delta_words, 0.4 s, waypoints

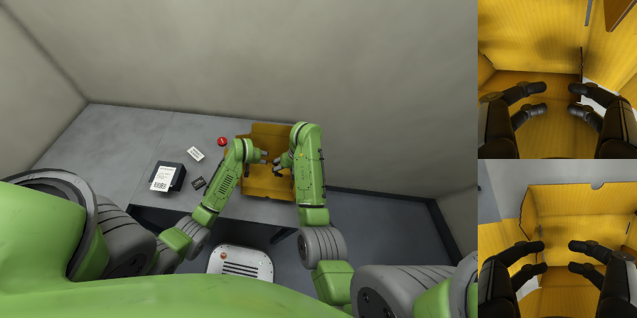R 202 660 341, -1 100 1, -99 -1 15, 32, tips 19 -25 131, 18 23 131, -18 24 131, -18 -23 131. L 72 674 433, 26 85 45, -96 15 25, 29, tips 18 22 130, 18 -23 130, -18 -23 130, -18 23 131. Base. Head 10 58. Camera 748, 0 85 53, 100 0 0

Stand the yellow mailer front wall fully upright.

R right 1 up 12 near 49 tipnear 1 tipleft 4 close 3t500502500i500500500m500500500r500500500 L left 1 down 10 away 1 tipright 1 open 9t500509506i500500500m500499500r500500500 B500500500 E499500
